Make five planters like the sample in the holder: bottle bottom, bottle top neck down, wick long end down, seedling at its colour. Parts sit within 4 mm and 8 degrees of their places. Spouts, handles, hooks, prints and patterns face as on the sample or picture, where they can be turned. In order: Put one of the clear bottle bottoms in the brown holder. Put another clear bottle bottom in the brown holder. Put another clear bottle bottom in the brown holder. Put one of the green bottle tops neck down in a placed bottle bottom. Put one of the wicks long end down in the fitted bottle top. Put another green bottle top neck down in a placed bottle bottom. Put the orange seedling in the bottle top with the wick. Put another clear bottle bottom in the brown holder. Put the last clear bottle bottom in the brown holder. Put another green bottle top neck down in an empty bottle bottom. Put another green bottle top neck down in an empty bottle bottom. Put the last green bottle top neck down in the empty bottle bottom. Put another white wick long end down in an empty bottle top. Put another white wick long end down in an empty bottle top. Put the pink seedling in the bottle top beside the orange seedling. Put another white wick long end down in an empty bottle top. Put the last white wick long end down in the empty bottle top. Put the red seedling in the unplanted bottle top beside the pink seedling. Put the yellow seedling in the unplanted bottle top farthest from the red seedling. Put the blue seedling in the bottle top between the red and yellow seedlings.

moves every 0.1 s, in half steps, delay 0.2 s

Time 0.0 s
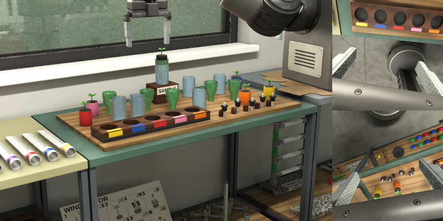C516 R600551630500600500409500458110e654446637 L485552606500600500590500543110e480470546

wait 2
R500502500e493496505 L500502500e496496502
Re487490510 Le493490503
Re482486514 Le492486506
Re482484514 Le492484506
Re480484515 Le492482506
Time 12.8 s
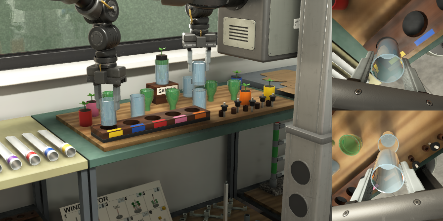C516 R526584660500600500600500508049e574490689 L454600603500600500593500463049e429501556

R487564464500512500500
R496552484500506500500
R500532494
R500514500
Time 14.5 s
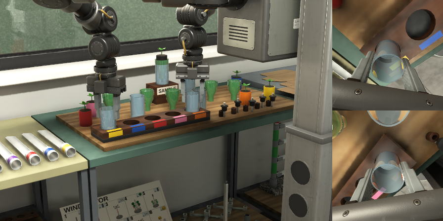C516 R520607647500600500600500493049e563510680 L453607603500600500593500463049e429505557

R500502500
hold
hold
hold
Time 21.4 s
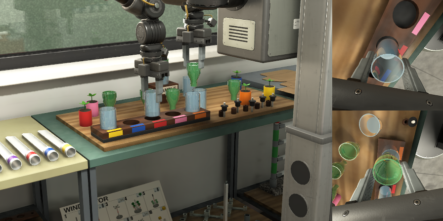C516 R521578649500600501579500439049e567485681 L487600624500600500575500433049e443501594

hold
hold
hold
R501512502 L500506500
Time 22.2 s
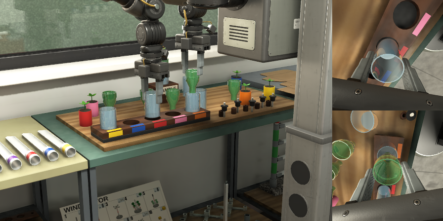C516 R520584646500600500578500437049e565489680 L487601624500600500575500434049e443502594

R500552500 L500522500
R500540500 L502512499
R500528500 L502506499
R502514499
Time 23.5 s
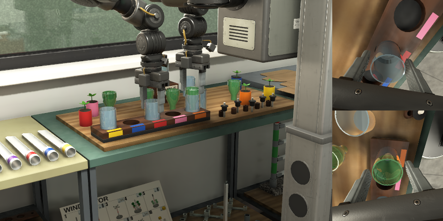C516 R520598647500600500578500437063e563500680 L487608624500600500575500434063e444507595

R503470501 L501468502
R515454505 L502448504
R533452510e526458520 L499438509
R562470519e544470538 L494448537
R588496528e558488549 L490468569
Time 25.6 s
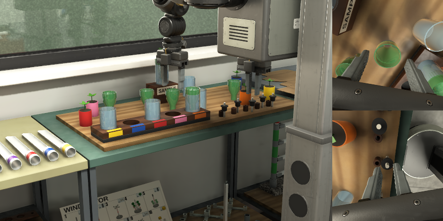C516 R575606664500600500578500437022e605505706 L504600672500600500575500434067e475504625

R498520501 L499526498
R498520501 L499526498
R500514500 L500518500
L500508500
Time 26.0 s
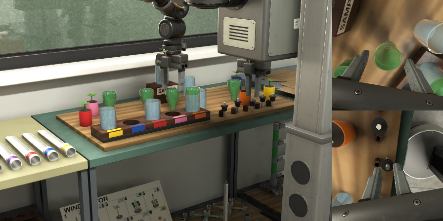C516 R575608664500600500578500437022e605507706 L504603672500600500575500434067e475506625

L500502500
R502500499500500500485 L499502498500500500481
hold
hold
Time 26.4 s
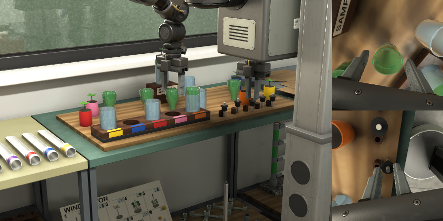C516 R575610664500600500578500437022e605509706 L504606672500600500575500434067e476508626

hold
R500500500500500500497
hold
hold
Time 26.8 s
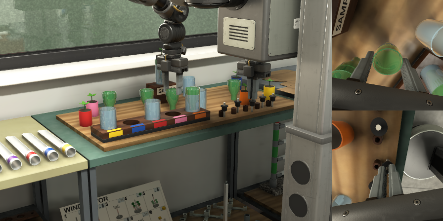C516 R575610664500600500578500437006e605509706 L504606672500600500575500434050e476508626

R500488500500500500507 L500484500
R499472498 L500468500
R497446499 L498444496e493454494
R494424496 L497430488
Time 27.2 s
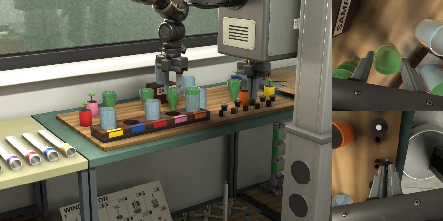C516 R575608664500600500578500437006e605508706 L504604672500600500575500434049e476508626

R477412492 L488428462
R454412485e468414481 L478434433
R432426477e446426469 L466444410
R414442471e432444462 L462452401
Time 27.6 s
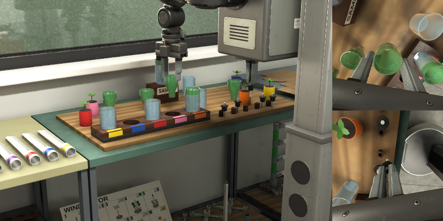C516 R572593663500600500578500437006e605496706 L502591667500600500575500434049e472498623

R404460467e426466459 L463460396e434454430
R400470469e426478458 L465464397e445444428
R400478469e426486453 L465470397e447454425
R402480468e430486453 L466476399
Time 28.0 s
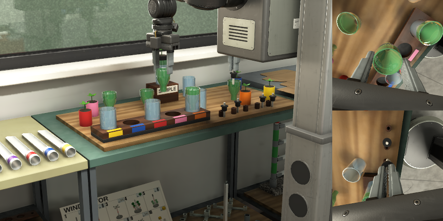C516 R554582657501600500578500437006e592484698 L495581647500600501575501434049e457489609

R399482467 L469492411
R402486468 L476508428
R415502473 L486520456
R432520479 L494520481
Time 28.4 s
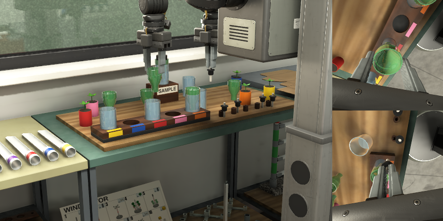C516 R534578651501600500578500437006e576481688 L488578629500600501575501434049e447482594

R458540487
R478550494 L503504501
R492544497
R497528499
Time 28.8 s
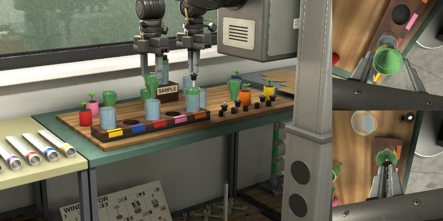C516 R521583647501600500578499437006e566485680 L487581625500600500575500434049e444485591

R500512500
L500500500
L500500500
R500500500
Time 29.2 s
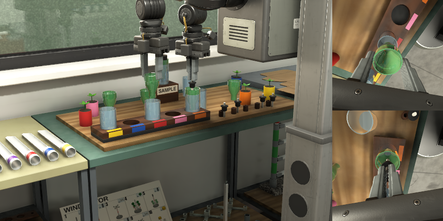C516 R520588647500600500578500437006e564491679 L487581625500600500575500434049e444485591

hold
R500506500 L500506500
R500516500 L499518498
R500530500 L499534498
R500544500e492526497 L499548498
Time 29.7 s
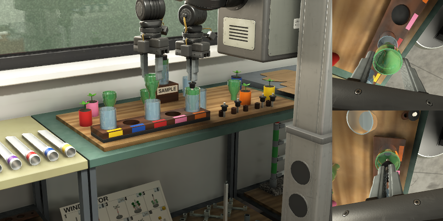C516 R520589647500600500578500437006e564491679 L487582624500600500575500434049e444485591

R500550500 L500554500
R500550500 L500554500
R500542500 L500546500
R501532502 L500534500
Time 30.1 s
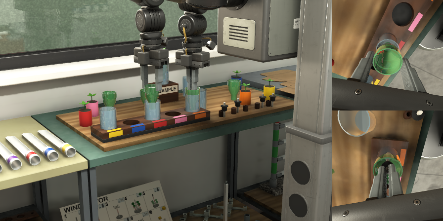C516 R520598647500600500578500437006e562496679 L487591624500600500575500434049e443493593

R503518501 L500520500
R502510499 L502510499
R500504500500500500510 L502504499500500500514
R500500500500500500504
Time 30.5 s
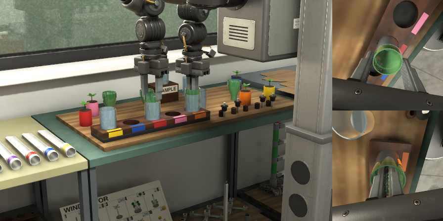C516 R521604647500600500578500437006e561502679 L487598624500600500575500434049e443499594

hold
hold
R500500500 L500500500
hold
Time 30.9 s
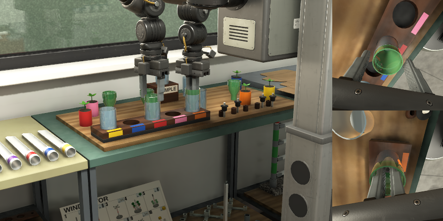C516 R520604647500600500578500437010e561502679 L487598624500600500575500434063e443499594

hold
hold
R500500500500500500497
hold
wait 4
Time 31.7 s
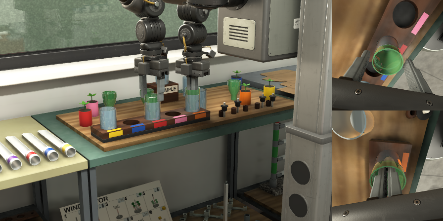C516 R520604647500600500578500437004e561502679 L487598624500600500575500434063e443499594

R500486500
R500472500
R500452500
R505440502 L500498500
R520446516500496500500 L500486500
R539464531500494500500e539462531 L503474501e503472503
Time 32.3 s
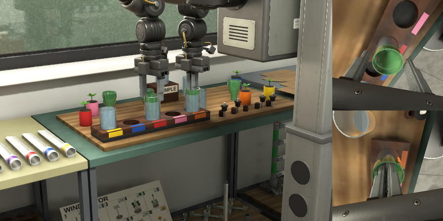C516 R520599647500600500578500437004e562498679 L487598624500600500575500434063e443499594

R560482550500490500500e558470549 L512462512
R575494564500488500540e570482557 L524456527
R583506569498486501540e580494562 L544462549
R583512569500486500540 L561472568
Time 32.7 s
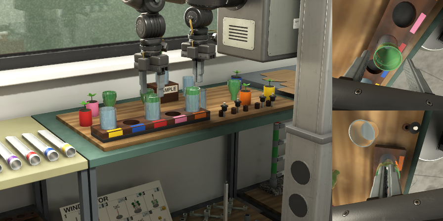C516 R527590653500600501580500440004e569491685 L487594625500600500575500434063e444495595

R584516571499486498540 L572484578
R582516570499486498500 L573492580500500500504
R581518568500486500500 L573498580
R582518565500486500500e587502535 L573500580
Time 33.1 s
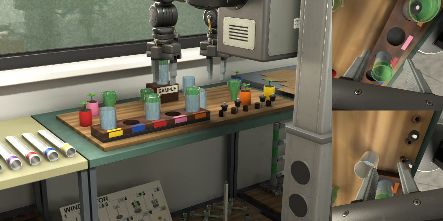C516 R544592667500600500586500448044e586490697 L498587637500600500575500434063e454490607

R580518566500488500500 L574502582
R574518562500488500500 L573508580e586508559
R564518553500490500500 L569520575e586516555
R550518542502492499500e566528518 L562532569e579528547
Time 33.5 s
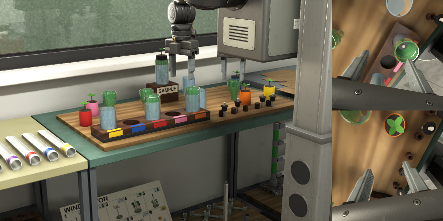C516 R561596680500600500590500457056e605491705 L513588654500600500575500434067e470492621

R531514528502494499500e549530512 L545544550e563538536
R520512516 L527548532
R508506508 L513540516
L502528506
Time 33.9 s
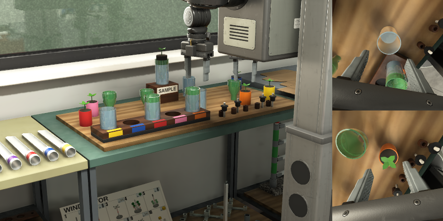C516 R572600689500600500593500463056e619496709 L526593668500600499575500434067e486497630

hold
hold
L500500500
hold
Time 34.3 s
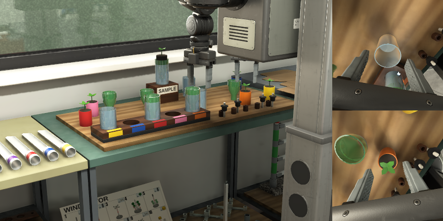C516 R573601690500600500593500463056e620497709 L528600670500600500575500434067e489502632

hold
R497510499 L499510498
R497522499 L499520498
R499536498 L499534498
R500544500 L500542500
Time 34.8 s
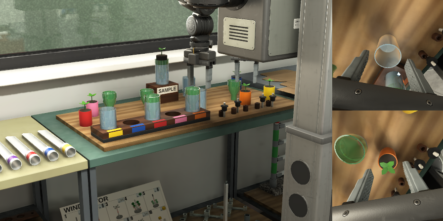C516 R573601690500600500593500463056e620497709 L528600670500600500575500434067e489502632

R500542500 L502540499
R500532500 L502530499
R500518500 L500518500
R501510497 L500510500
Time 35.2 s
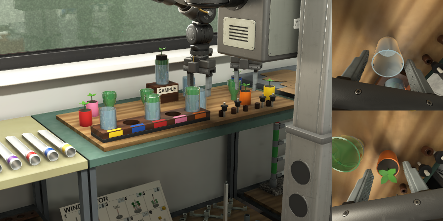C516 R573609690500600500593500463056e618504709 L528608670500600500575500434067e490508632

hold
R500500500
R498500501500500500484 L500500500500500500480
hold
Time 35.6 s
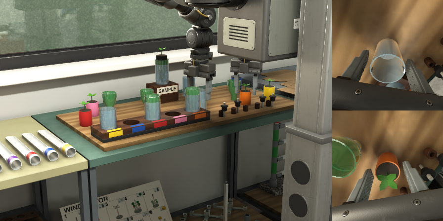C516 R573612690500600500593500463056e618506709 L528610670500600500575500434067e490510632

hold
R500498500
hold
hold
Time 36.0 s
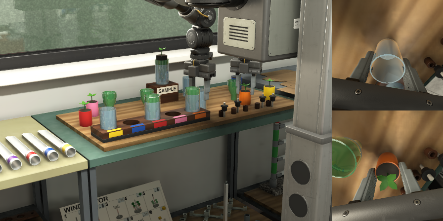C516 R573612690500600500593500463042e618506709 L528611670500600500575500434050e490510632

hold
R500486500 L499484498
R500472500 L497466499
R498450496 L486444497
R494436492500498500500e501448497 L468434496e469444487
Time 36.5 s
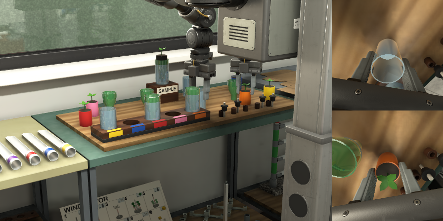C516 R573611690500600500593500463042e618505709 L528610670500600500575500434048e490510632

R473432477500496500500e477444492 L436434492e449440476
R450440458500492500500 L411442484e432450463
R433448444500490500500 L394450475e421456453
R423452437500488500500 L388456467e418456444
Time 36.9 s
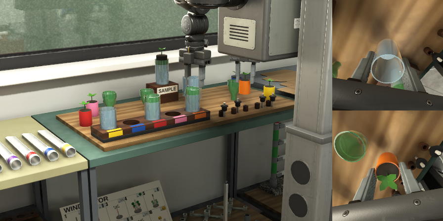C516 R571600689500600500593500464042e617496708 L522597669500600500575500434048e484500630

R422458433500488500500 L393458456
R422460433500488500500 L402458448
R421464431500488500500 L409454439
R421466431500488500500 L415456427
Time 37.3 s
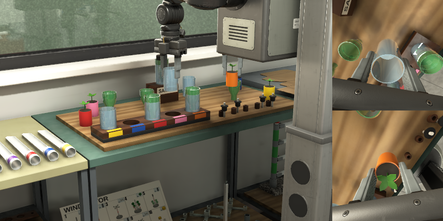C516 R556590677500600500596500471042e601489704 L500588663500600500575500434048e467491619

R418468430500488500500e414474445 L423456415
R419468432500488500500 L436460410
R421474431500488500500 L446466399e445468406
R424482434498488501500 L457478392
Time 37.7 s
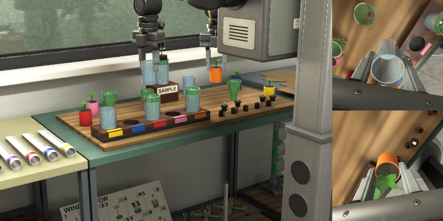C516 R540583663500600500598500480042e584485694 L482579649500600500575500433048e452484602

R435496445498490501500 L468506394
R450510458500492500500 L475536400
R471518478 L484570420
R487518490 L491590443
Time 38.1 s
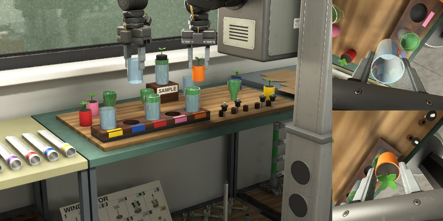C516 R524579650500600500599500488042e569483682 L473575628500600501575500434048e440481582

R497512499 L497592467e488562497
L500578485
L501554493
L502536495
